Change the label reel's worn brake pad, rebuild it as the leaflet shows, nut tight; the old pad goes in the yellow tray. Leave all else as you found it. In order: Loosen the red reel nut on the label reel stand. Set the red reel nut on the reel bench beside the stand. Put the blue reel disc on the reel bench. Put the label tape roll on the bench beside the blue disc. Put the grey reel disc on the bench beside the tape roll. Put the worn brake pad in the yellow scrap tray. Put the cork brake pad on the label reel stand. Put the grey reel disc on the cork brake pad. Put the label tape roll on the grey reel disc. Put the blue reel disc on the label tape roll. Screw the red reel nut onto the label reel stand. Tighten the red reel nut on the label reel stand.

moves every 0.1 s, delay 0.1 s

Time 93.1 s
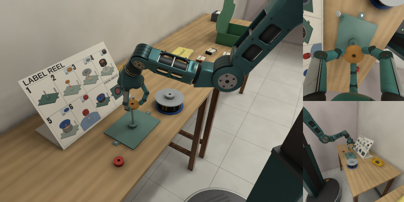C538 R483638423499600500567500426048t500469652i529517652m471516652e559586394

Rt500509497i491490497m509492497
Ri491491497m509492497
Rt500510497i491491497m509492497
Ri491490497m509492497
Ri491490497m509492497
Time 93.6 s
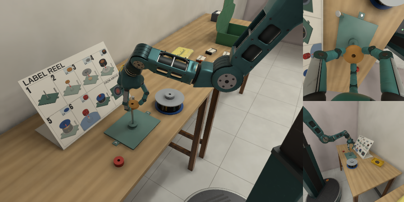C538 R483638423500600500567500426049t500468652i528516652m471517652e559586394

R500501500i491490497m509492497
R500502500i491490496m509492497
Ri491490496m509492497
Ri491490496m509492497
R500503500i491490496m509492497
R500502500i491490496m509492497
R500501500i491490497m509492497
R500501501i492490497m509492497
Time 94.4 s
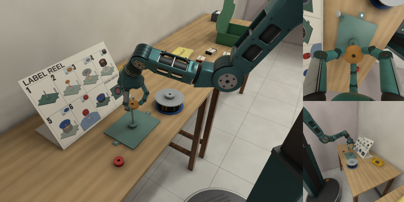C538 R483638423500600500567500426049t500468652i528516652m471517652e559586394

R500500501i492490497m509492497
R501499499i491490496m509492497
R501500499i491490496m509492497
Ri491490496m509492497
R499499500i491490497m509492497
Ri492490497m509492497
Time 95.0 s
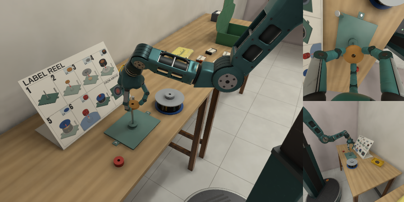C538 R483638423500600500567500426049t500468652i528516652m471517652e559586393

R499501500i492490497m509492497
R500503500i491490496m508492497
R500503500i491490496m508492497
R500504500i491490496m508492497
R501503500i492490496m508492497
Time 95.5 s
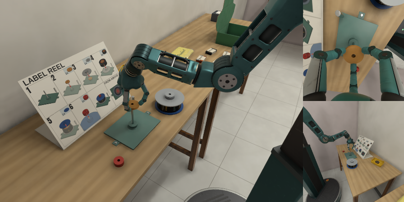C538 R483638423500600500567500425048t500468652i528516652m471517652e558586393

R500502500i492490496m508492497
R499501500i492490497m508492497
R499502500i492490497m508492497
Ri492490497m508492497
R500503500i491490496m508492497
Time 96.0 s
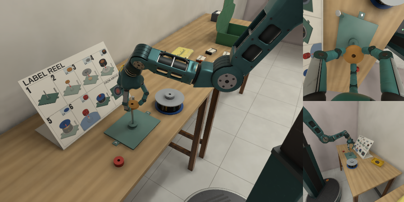C538 R483638423500600500567500425049t500468652i529516652m471517652e558586393

Ri492490496m508492497
R500504500i492490496m508492497
R499503501i492490497m508492497
R500502501i492490497m508492497
Ri492490497m508492497
R501502501t500510496i492490497m508492497
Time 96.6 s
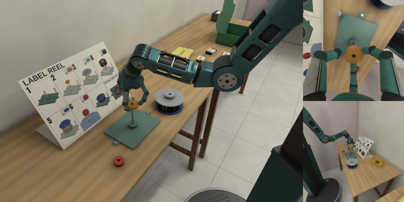C538 R483638423500600500567500426049t500468652i528516652m471517652e558586394

R501503501i492490497m508492497
Ri492490497m508492497
Rt500510497i492490497m508492497
R501502502i492490497m508492497
R501501502i492490497m508492497
R501502501i492490497m508492497
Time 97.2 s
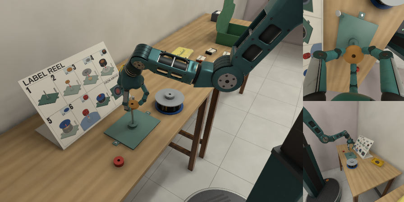C538 R483638423499600500567500426049t500468652i528516652m471517652e558586394

R501503500i492490497m508492497
R501503500i492490497m508492497
R501504500i492490497m508492497
R502503501t500510497i492490497m507492497
R502502500i492490497m507492497
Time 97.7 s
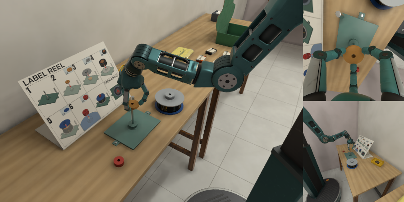C538 R483638423499600500567501426048t500468652i528516652m471517652e559586394

Ri492490497m507491497
Ri492490497m507491497
R501503499i492490497m507491498
R501504499i493490497m507491498
Ri493490497m507491498
R502503499i493490497m507491497
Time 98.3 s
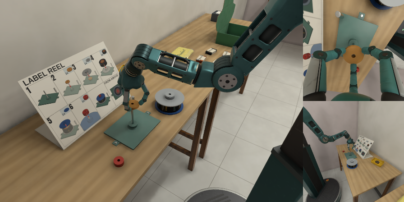C538 R483638423499600500567501425049t500468652i528516652m471517652e559586394

R502502499i493490497m507491497
Ri493490497m507491497
R501503499i493490497m507491497
R501503500i493490497m507491497
R501504500i493490497m507491498
R501504499i493490497m507491498
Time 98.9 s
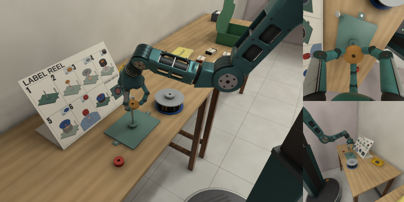C538 R483638423499600500567501425048t500468652i528516652m471516652e559586394

R502502498i493490497m507491498
R501502499i493490497m507491497
Ri493490497m507491497
R500503500i493490497m507491497
Ri493490497m507491497
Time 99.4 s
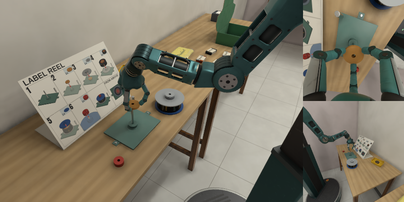C538 R483638423500600500567500425049t500468652i528516652m471517652e559586393

Ri493490497m507491497
R500502499i493490497m507491497
R499501498i493490497m507491497
R499501497i493490497m506491497
R499501498i493490497m506491497
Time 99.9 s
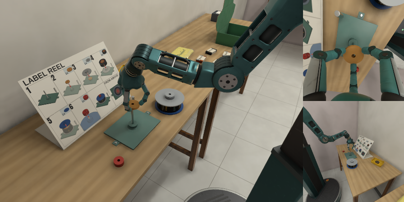C538 R483638422500600500567500425049t500468652i528516652m471516652e559586393

R498500499i493490497m506491497
Ri493490497m507491497
R500502499i493490497m507491498
R501502500i493490497m507491498
R501502500i493490497m507491497
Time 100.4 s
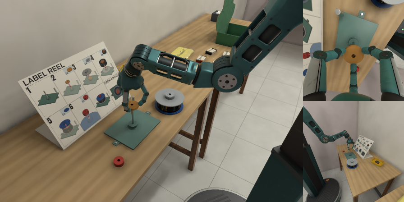C538 R483638422500600500567500426049t500468652i528516652m471517652e558586393

R500503501i493490497m507491497
R500503501i493490497m507491497
R500503501i493490497m507491497
R500502500t500511497i493490497m507491497
R501503500i493490497m507490497
